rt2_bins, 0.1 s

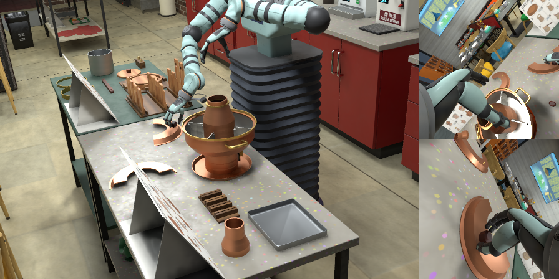R 479 12 790, 13 -17 -98, 96 27 8, 35, tips 12 16 104, 18 63 105, 3 63 106. L 375 289 1138, 0 0 -100, -100 6 0, 81, tips 12 10 103, 18 -89 104, 4 -89 105. Base. Camera 1051 1978 1687, -31 -84 -44, -92 38 -7

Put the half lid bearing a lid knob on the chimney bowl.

0 129 127 128 131 130 126 138 128 128 128 128 128 128 128 128 128 128 128 128 128 128 128 0 128 128 128 128 128 128 128 128 128 128 128 128
